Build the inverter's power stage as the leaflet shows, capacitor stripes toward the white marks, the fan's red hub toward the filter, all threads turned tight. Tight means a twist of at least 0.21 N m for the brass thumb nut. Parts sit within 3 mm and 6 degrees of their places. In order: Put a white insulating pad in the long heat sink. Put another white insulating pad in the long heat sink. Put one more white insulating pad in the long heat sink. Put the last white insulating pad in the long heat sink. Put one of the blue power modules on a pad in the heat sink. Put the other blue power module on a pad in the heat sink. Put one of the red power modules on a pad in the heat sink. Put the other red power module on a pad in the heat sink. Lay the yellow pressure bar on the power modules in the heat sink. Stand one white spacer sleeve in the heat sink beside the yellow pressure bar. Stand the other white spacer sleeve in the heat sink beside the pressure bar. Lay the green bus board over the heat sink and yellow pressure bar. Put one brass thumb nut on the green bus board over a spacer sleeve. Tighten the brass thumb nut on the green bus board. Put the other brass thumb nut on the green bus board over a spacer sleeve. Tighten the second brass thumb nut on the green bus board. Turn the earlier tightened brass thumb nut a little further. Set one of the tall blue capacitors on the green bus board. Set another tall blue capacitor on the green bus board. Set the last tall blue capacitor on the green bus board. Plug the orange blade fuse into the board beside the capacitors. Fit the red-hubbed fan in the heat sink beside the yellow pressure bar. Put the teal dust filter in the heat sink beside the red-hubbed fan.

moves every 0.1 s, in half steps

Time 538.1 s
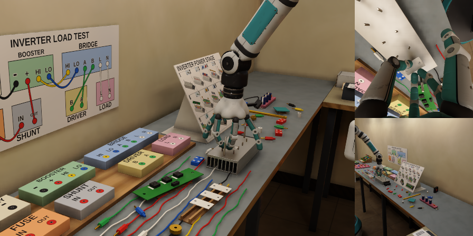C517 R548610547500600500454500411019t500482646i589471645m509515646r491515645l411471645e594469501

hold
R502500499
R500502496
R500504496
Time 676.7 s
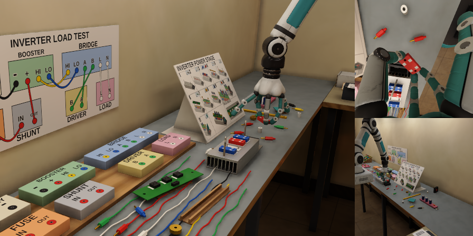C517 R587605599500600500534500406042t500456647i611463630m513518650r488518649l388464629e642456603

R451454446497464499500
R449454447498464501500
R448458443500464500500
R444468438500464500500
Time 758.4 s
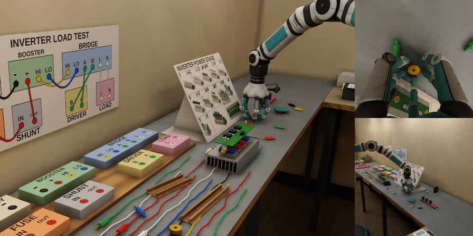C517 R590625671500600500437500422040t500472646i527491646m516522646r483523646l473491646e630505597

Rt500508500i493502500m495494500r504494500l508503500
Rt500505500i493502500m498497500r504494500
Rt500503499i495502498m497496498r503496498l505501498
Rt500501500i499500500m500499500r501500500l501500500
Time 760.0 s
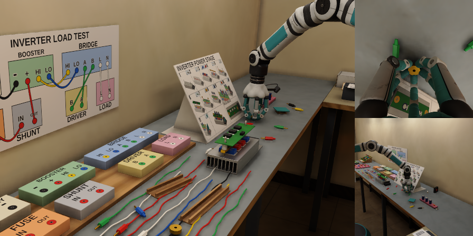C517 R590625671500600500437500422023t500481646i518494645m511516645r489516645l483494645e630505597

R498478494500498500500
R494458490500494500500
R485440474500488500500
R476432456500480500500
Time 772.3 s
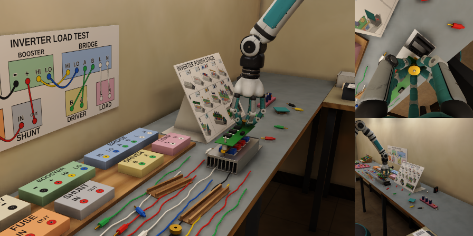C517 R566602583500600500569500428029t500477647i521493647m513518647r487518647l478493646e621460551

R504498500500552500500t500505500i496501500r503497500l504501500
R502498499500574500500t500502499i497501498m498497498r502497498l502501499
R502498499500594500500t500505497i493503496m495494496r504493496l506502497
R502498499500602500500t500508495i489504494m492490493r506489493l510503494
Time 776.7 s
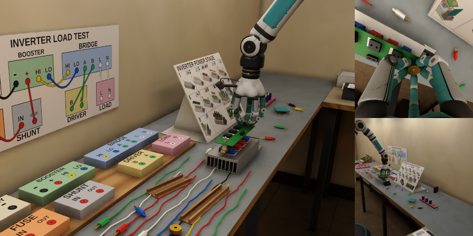C517 R566602583500600500574500567030t500476646i521492646m513519646r487519646l478493646e621460550

R503500501500394500500i502500501m501501500r499501500l499499501
R503498501500396500500t500499501m501501500
R502498499500396500500m501501500
R502498499500394500500l499500500
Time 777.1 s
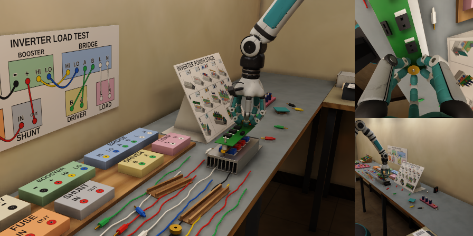C517 R566602583500600500505500600033t500475647i523492646m514520646r486520646l477492646e621460550

R503498501500394500500
R503498501500394500500
R503498501500396500500
R502498499500396500500
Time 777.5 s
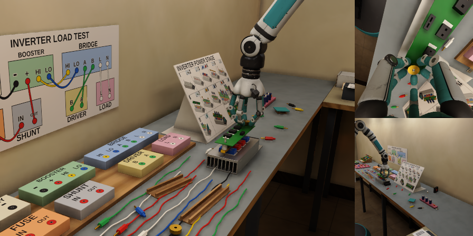C517 R566602583500600500433499574033t500475647i523492647m515520646r486520646l476492646e621460550

R502498499500394500500
R502498499500394500500
R503498501500394500500
R503498501500394500500
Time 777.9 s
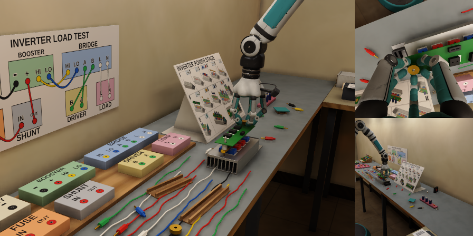C517 R566602583500600500400500504033t500475647i523492647m515520646r486520646l476492646e621460551

R503500501500396500500
R502500499500396500500
R502498499502394499500
R503498501503394501500
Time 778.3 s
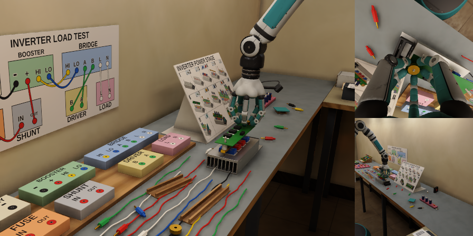C517 R566602583500600500426500432033t500475647i523492647m515520646r486520646l476492646e621460551

R503498501500394500500
R503498501500396500500
R502498499500396500500
R502498499500394500500
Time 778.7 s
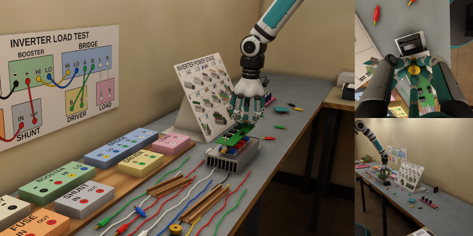C517 R566602583500600500496500400033t500475647i523492647m515520646r486520646l476492646e621460551

R502498499500394500500
R503498501500394500500
R503498501500398500500
R503498501501430502500
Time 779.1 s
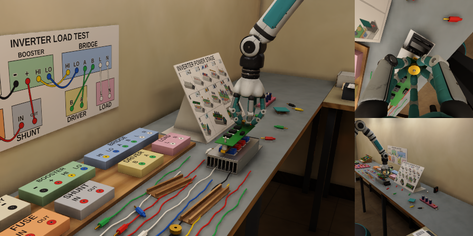C517 R566602583500600500568500426033t500475647i523492647m515520646r486520646l476492646e621460551

R503498501501472502500
hold
hold
R502500499499512498500t500502499i499500500
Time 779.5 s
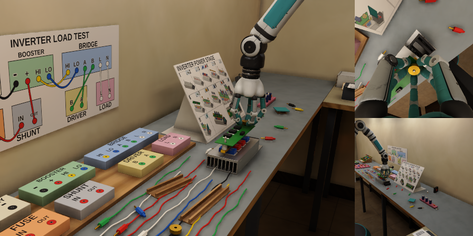C517 R566602583499600500576501435033t500475647i523492647m515520646r486520646l476492646e621460551

R504500499499524498500t500505499i496502500m498497500r502497500l504501500
R502500499500538500500t500505500i495502500m497496500
R502498499500552500500t500504500i495502500r502497500l504501500
R502498499500574500500t500503500m497496500r502497500l504501500
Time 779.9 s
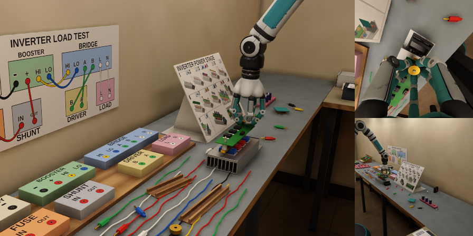C517 R566603583500600500556500417026t500480647i520494647m513517647r488517646l479493646e621460551

R502498499500594500500t500502499i496501498m498497498r502498499l503501499
R504498499500602500500t500505497i492503495m495494495r504494496l507502496
R503498501500606500500t500508495i488505493m493491493r506491494l510503494
R503498501500606500500i489505494r505492495l509503495
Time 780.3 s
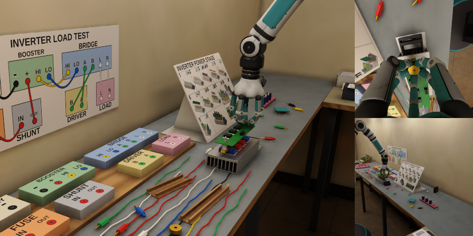C517 R566603583500600500486500401023t500480646i518494646m511516646r489515645l482494645e621460551

R502498499500606500500m494492495r505493496l508503496
R502496499500606500500m495492495
R502496499500606500500
R502496499500606500500
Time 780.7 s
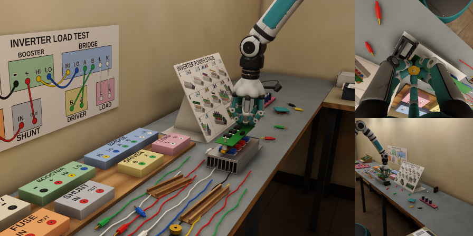C517 R566603583500600500426500433023t500481646i518494646m511516645r489515645l482494645e621460551

R502496499500606500500
R502496499500606500500
R502496499500604500500
R502496499500604500500
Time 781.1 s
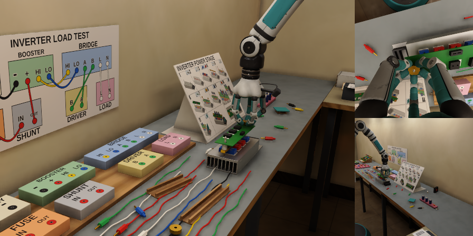C517 R566603583500600500401500515023t500481646i518494646m511516645r489515645l482494645e621460551

R502498499500606500500
R502496499500606500500
R502496499500606500500m496491496r504492496l508502496
R502498499500606500500
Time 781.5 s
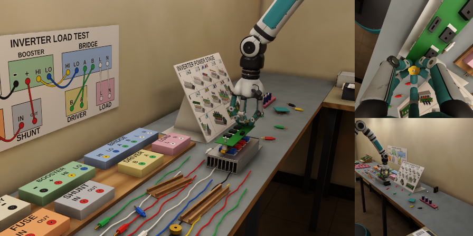C517 R566603583500600500441501581023t500481646i518494646m511516645r489516645l482494645e621460551

R502496499500606500500
R502496499500606500500
R502498499500606500500
R502498499500606500500
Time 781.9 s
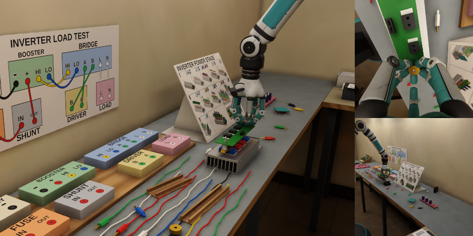C517 R566603583500600500516500599023t500481646i518494646m511516646r489515645l482494645e621460551

R502496499500606500500
R502496499500606500500
R502498499500604500500
R502498499500604500500
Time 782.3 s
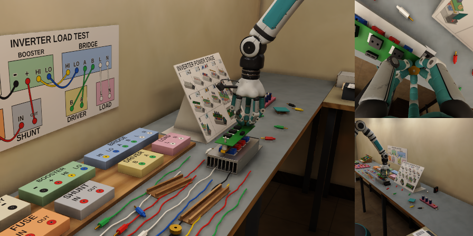C517 R566603583500600499581500558023t500481646i518494646m512516646r489515645l482494645e621460551

R503496501500606500500
R503496501500606500500
R502498499502606499500
R502496499502586499500
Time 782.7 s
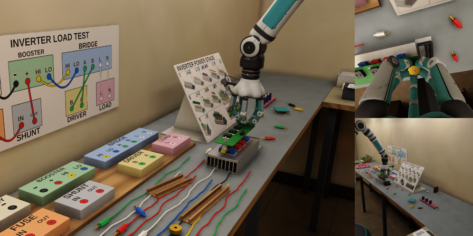C517 R566603583500600500599500483023t500481646i518494646m512516646r489515645l482494645e621460551

R502496499500544500500
Rt500506497i491503495m497492496r503494496l505502497
R503496501500502500500t500505498i493502496m498493497r502496498l503501498
hold
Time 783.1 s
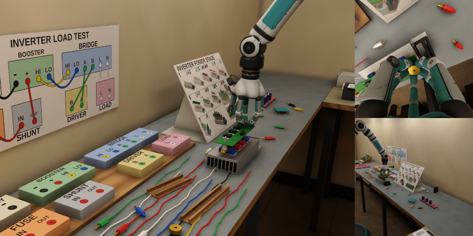C517 R566603583500600500593499464023t500481646i518494646m512516646r489515645l482494645e621460551

Rm498494497
R502498499501496502500t500503498i496502498m499497498r501497498l502501499
R502498499501490502500t500501500i499500500m500499500r500499500l501500500
R502496499500476500500t500499500i501500500m500501500r500501500l499500500
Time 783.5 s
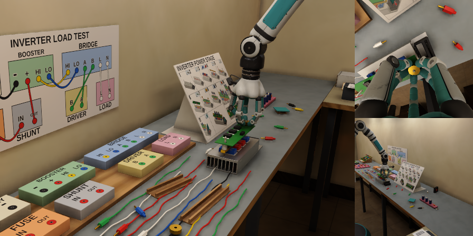C517 R566603583500600500594500467024t500480646i519494646m512517646r488516645l482493645e621460551

R503498501500456500500r500501500l499500500
R503498501498434501500t500499500m501500500r499501500l499500500
R503498501498414501500t500498500i501499500m501500500r499501500l499500500
R502498499500400500500t500497500i502498500m502501500r499502500l498500500
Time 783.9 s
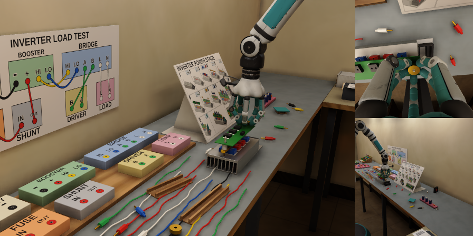C517 R566603583500600499599500513027t500478646i520494647m513517646r487517646l480493646e621460551

R502500499500394500500
R502498499500394500500
R503498501500396500500i502500500m500501500r499501500l499500500
R503498501500394500500t500499500m500501500l498500500
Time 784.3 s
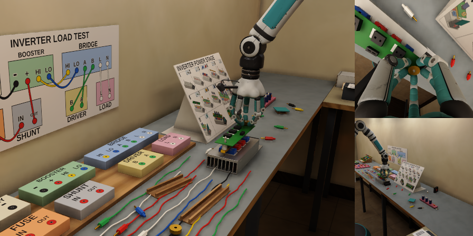C517 R566603583500600500561500579031t500476646i522492647m514519646r486519646l478493646e621460551

R503498501500394500500m500501500r499501501l498500501
R503498501498394501500i501500500r499501501
R502498499498394501500m501501500
R502500499500396500500
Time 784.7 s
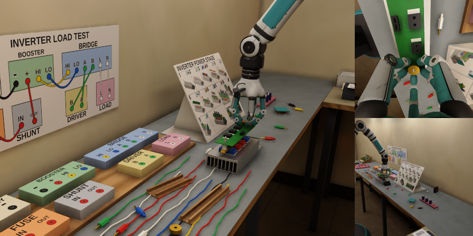C517 R566603583500600500486500599033t500475646i523492647m514520646r485520647l476493647e621460551

R502498499501396502500
R503498501500394500500
R503498501500394500500
R503500501500394500500
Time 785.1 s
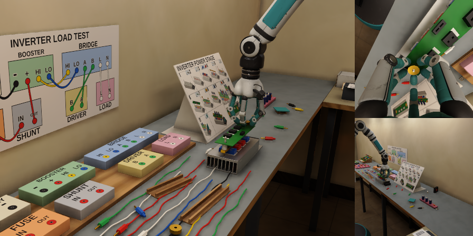C517 R566603583500600500420500560033t500475646i524492647m515520646r485520647l476493647e621460551

R503498501500394500500
R502498499500394500500
R502498499500394500500
R503498501500396500500
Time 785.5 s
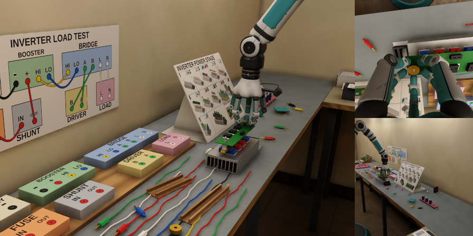C517 R566603583500600500400500495034t500475646i524492647m515520646r485520647l476493647e621460551

R503498501500396500500
R503498501500394500500
R502498499500394500500
R502498499500394500500
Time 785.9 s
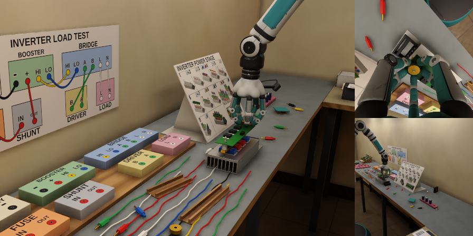C517 R566603583500600500441500419034t500475646i524492647m515520646r485520647l476493647e621460551

R502498499500394500500
R503498501500394500500
R503498501498396501500
R503498501498396501500
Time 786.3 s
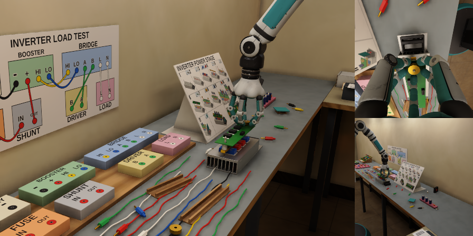C517 R566603583500600500506500400034t500475646i524492647m515520646r485520647l476493647e621460551

R503498501500394500500
R502498499501396502500
R502500499501430502500
R504500500500472500500
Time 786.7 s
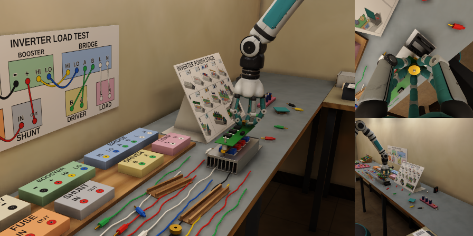C517 R566603583500600500573500431034t500475646i524492647m515520646r485520647l476493647e621460551

hold
hold
R500496500500512500500i499500500m499500500r501499500l501500500
R501496502500524500500t500504500i496501500m497497500r503496500l505501500
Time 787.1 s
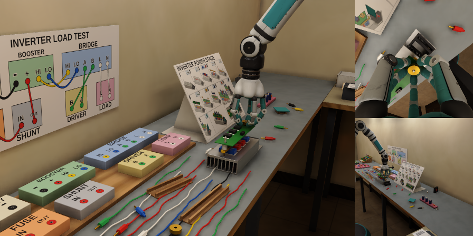C517 R566603583500600500574500433033t500475646i524492647m515520646r485520647l476493647e621460551

R501498502501538502500i495502500
R503498501501552502500t500504500i495502500m497496500r503496500l505502500
R502498499500574500500t500501500i499500499m500499499r501499499l502501499
R502498499500594500500t500502499i495502497m497496497r503495497l505502497
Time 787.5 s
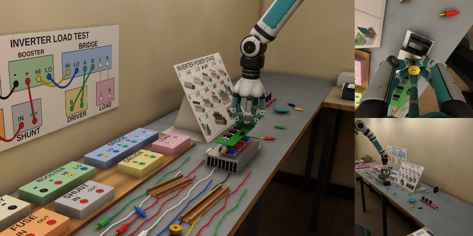C517 R566603583500600500543500410026t500479646i519494647m513517647r488517647l481494647e621460551

R502498499500604500500t500505497i491503495m494492495r506492495l509503495
R503498501500606500500t500507496i489504494m493491495r506490494l510503494
R503498501500606500500
R503498501500606500500i491505495m495493496
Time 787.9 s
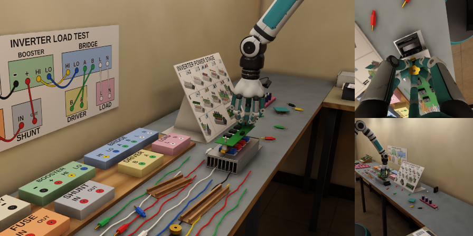C517 R566603583500600500466500406023t500480645i518493646m512516645r490516646l483495645e621460551

R503496501500606500500r505490495l509502496
R502496499500606500500
R502498499500604500500
R502498499500604500500
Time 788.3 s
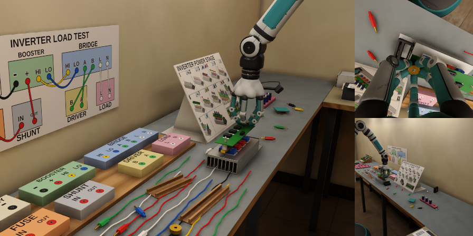C517 R566603583500600500414500449023t500480645i518493646m511515645r489515646l483494646e621460551

R503496501500606500500
R502498499500606500500
R502498499501606502500
R502496499501606502500
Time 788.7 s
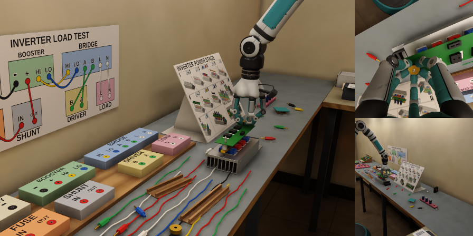C517 R566603583500600500406500534023t500480646i518493646m511515645r489515646l483494646e621460551

R502498499500606500500
R500498500498606501500
R500496500498606501500t500507496m497493496r505490494
R500496500500606500500
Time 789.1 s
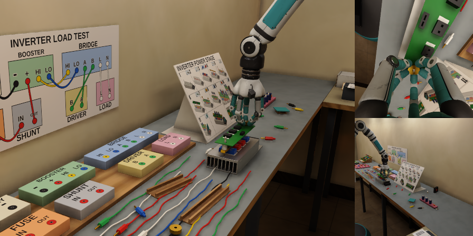C517 R566603583500600500458500591023t500480645i518493645m511515645r489515646l482494646e621460551

R500498500500606500500
R500498500501606502500
R500496500501606502500
R500496500500606500500
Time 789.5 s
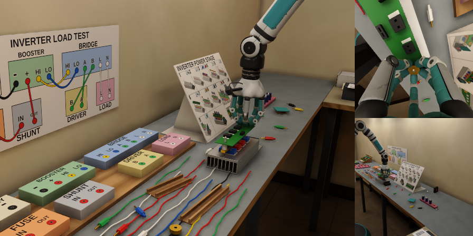C517 R566603583500600500535500594023t500480645i518493645m511515645r489515646l482494646e621460551

R500498500500606500500
R501496502500606500500
R501496502501606502500
R501498502501606502500
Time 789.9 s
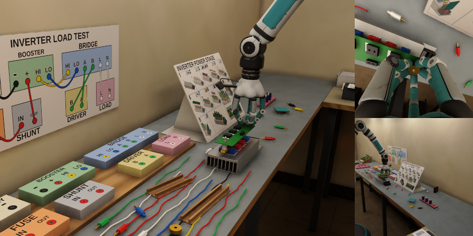C517 R566603583500600500591500541023t500480645i518494645m511516645r489516646l483494646e621460551

R501496502500604500500
R501496502500604500500
R501496502500586500500
R501496502501546502500
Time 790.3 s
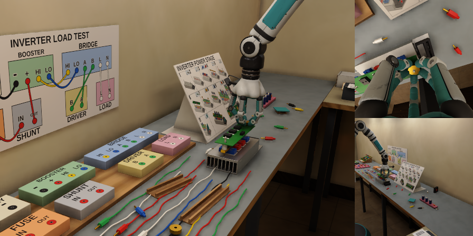C517 R566603583500600499595500469023t500480645i518494645m512516645r489516646l483494646e621460551

hold
Rt500507497m498492497r504489494
hold
R501496502500496500500t500504498i495503497m499496498r503494497l505501497
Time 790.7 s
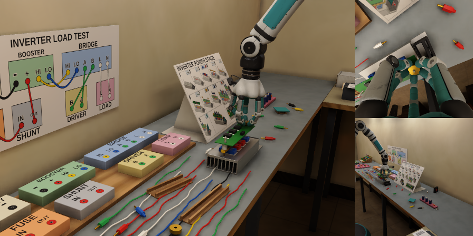C517 R566603583500600500593500464023t500480645i518494645m512516645r489516646l483494646e621460551

R501496502500490500500t500500499i499500500m499500500r500499500l501500500
R503498501500476500500t500499500i501500500m500500499r500501500l499500500
R503498501500454500500m501500500
R503498501500432500500t500499500i501499500r500501500l499500500
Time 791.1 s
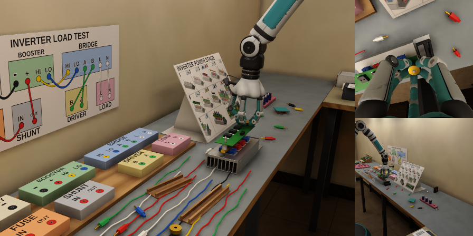C517 R566603583500600500599500488026t500479645i519494646m512518646r488517646l481493646e621460551

R502498499501412502500t500498500i501499500m501500500
R502498499501398502500t500499500i501499500l499500500
R503498501500394500500r500501499l499501499
R503498501500394500500
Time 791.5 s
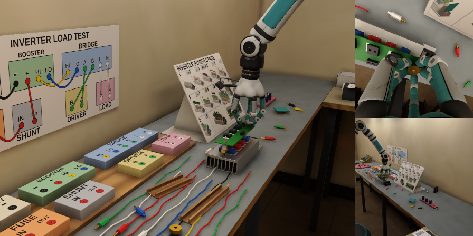C517 R566603583500600500586500550028t500478645i520493646m513518646r487518647l480493646e621460551

R503500501500394500500
R503498501500394500500l501500500
R503498501500394500500l501500500
R502498499500394500500i502500500r499501500l499499500
